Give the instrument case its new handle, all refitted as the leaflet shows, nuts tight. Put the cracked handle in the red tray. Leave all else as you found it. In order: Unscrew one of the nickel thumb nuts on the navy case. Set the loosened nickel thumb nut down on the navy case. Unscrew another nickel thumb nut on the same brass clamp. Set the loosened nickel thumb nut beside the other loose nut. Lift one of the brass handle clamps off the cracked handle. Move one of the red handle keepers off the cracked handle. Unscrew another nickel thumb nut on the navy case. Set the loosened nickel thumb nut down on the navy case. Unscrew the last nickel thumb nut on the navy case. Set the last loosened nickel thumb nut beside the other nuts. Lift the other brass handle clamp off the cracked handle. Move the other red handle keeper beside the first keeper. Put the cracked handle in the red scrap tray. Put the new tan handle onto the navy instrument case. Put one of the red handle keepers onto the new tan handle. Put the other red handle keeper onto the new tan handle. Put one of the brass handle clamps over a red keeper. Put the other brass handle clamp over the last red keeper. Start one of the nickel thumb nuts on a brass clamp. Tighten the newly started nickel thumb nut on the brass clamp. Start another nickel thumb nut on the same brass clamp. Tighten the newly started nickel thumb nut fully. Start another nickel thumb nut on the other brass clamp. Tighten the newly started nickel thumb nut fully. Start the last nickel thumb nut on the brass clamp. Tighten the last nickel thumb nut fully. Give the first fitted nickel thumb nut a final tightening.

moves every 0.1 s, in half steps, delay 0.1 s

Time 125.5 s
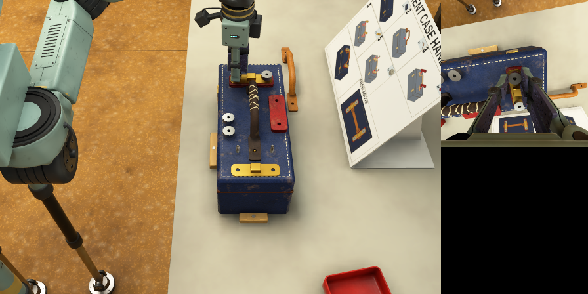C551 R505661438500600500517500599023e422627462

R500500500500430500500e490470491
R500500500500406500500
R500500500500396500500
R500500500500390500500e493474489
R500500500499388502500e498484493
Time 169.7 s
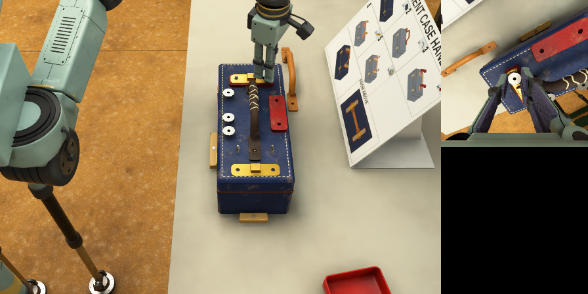C551 R522660439500600500462500408023e435616455

R500500500500388500500e499502502
R499500502500388500500e498498499
R499500502500388500500e499504502
R499500502502386501500e500502500
R500500500502390501500e499494498
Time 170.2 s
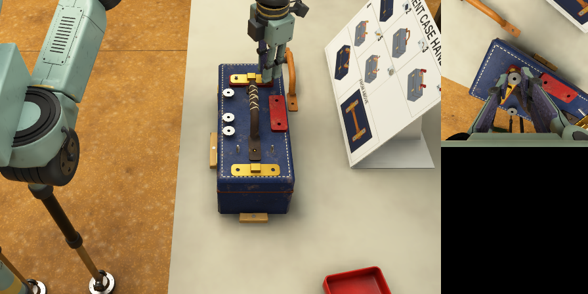C551 R522660438500600500559500419023e435616455

R500500500500390500500e500500500
R500500500500388500500e500500500
R500500500500388500500e502504501
R500500500500388500500
R500500500500388500500e502500501
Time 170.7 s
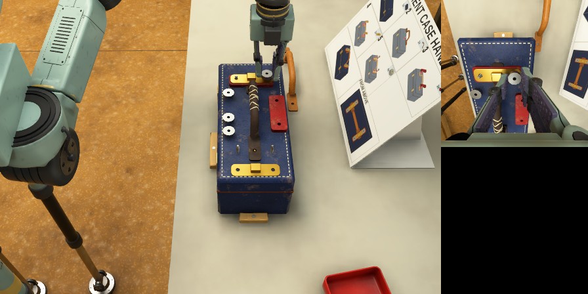C551 R522660438500600500600500509022e435616455

R500500500500390500500e502500501
R500500500500402500500
R500500500500418500510e499490496
R500500500499450502507
hold
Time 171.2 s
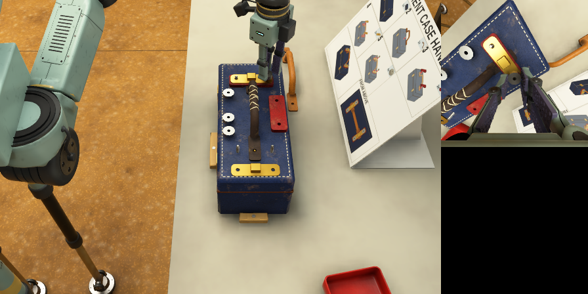C551 R522660438500600500553500585024e434614454

R500500500500498500500
R500500500501506498500
R500500500500534500500
R498500499500566500500
R500500500500590500500
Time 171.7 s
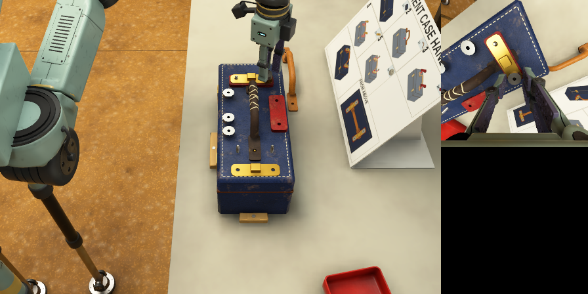C551 R522660438500600500554500584030e435615455

R499500502500604500500e511536514
R500502500500610500500
R500502500500612500500
R500500500500610500500
R500500500500612500500e502506501
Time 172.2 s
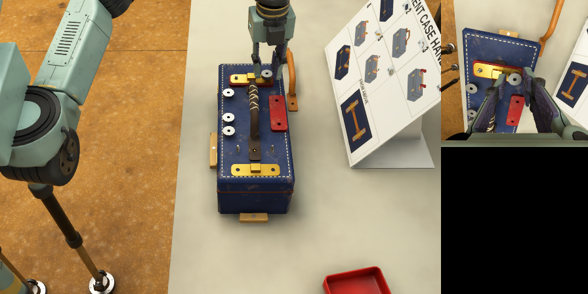C551 R522660439500600500600500507030e437623458

R500502500500612500500
R500500500500612500500e502504501
R502500501500612500500e496494499
R502500501501612498500
R500500500501612498500e500500500
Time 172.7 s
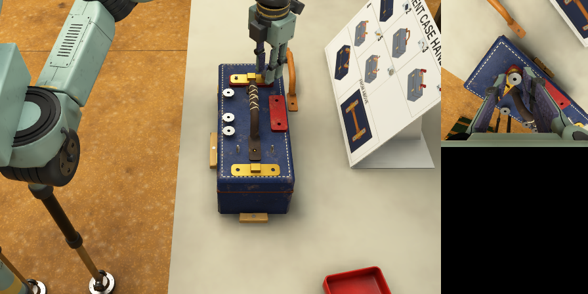C551 R522661439500600500557500418030e438624458

R500500500500612500500e498496499
R500498500500610500500
R500500500500610500500e500500500
R502502501500610500500e501496498
R500500500500610500500e502502501
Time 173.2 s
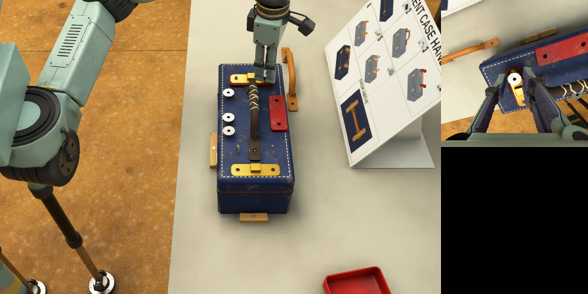C551 R522661439500600500459500409030e438625458

R500500500500610500500e501494498
R500500500500612500500
R501498498500610500500e500500500
R501500498500612500500e498498499
R500500500500612500500
